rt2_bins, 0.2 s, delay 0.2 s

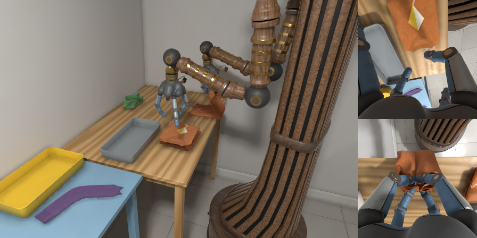R 480 -121 951, -18 -5 -98, 43 90 -12, 8, tips 0 -15 176, 12 -4 175, -2 13 175, -12 1 174. L 419 345 993, 0 0 -100, -65 -76 1, 54, tips 0 37 179, 146 0 157, 0 -37 178, -142 0 161. Base. Camera -337 1236 1580, 55 -69 -47, -78 -63 2

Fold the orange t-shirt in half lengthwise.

0 135 130 121 126 134 128 255 128 128 128 128 128 128 128 128 128 128 128 128 128 128 128 128 128 128 184 128 128 128 128 128 128 128 128 128 128 128 128 128 128 128
